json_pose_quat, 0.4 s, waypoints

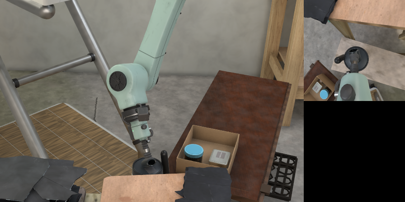R 809 -253 232, 58 -16 -80, -26 -97 0, 0. Camera 1446 -870 909, -62 60 -50, 69 72 2
{"arm": {"position": [0.809, -0.253, 0.232], "rotation": [0.042, 0.942, -0.122, 0.311], "gripper": 0.000}}

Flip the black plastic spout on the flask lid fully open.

{"arm": {"position": [0.804, -0.252, 0.233], "rotation": [0.056, 0.898, -0.122, 0.419]}}
